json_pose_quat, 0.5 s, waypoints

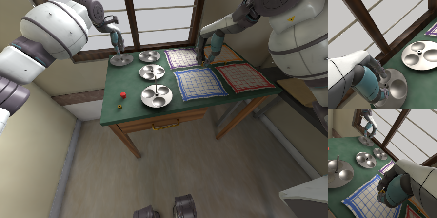R 623 -282 978, 0 0 -100, 96 26 0, 6, tips 21 45 153, 33 70 155, 9 73 155. L 1009 88 885, -1 0 -100, -96 26 1, 30, tips 21 -33 153, 34 -83 155, 9 -84 154. Base. Head -14 54. Camera 247 -17 1228, 57 -14 -81, -24 -97 0
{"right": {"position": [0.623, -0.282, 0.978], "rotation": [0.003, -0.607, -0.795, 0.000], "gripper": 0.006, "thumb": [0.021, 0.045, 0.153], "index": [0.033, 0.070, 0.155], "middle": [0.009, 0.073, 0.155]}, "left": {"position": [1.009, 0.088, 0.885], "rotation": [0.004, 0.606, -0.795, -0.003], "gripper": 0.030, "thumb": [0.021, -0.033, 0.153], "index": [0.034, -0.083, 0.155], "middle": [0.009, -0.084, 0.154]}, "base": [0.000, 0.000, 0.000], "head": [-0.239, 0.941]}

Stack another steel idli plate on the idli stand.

{"right": {"rotation": [0.003, -0.606, -0.795, 0.000], "gripper": 0.000, "thumb": [0.023, 0.061, 0.147], "index": [0.032, 0.062, 0.152], "middle": [0.008, 0.064, 0.152]}, "left": {"position": [1.029, 0.092, 0.865], "rotation": [-0.001, 0.607, -0.795, 0.000], "index": [0.034, -0.084, 0.155], "middle": [0.009, -0.084, 0.155]}}
